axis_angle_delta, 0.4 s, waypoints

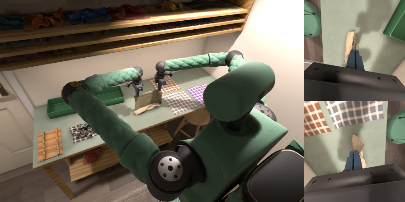R 793 -226 190, 0 0 -100, -100 9 0, 2. L 814 -30 189, 0 0 -100, 100 -9 0, 2. Base. Camera -77 426 1045, 61 -41 -68, -52 -85 4

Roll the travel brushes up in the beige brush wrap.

right position: -0.7 0.1 0.7; rotation: 0.89 0.39 0.22 0.3; gripper: 0.0
left position: -0.7 0.1 0.8; rotation: 0.52 -0.76 0.37 0.1; gripper: 0.0
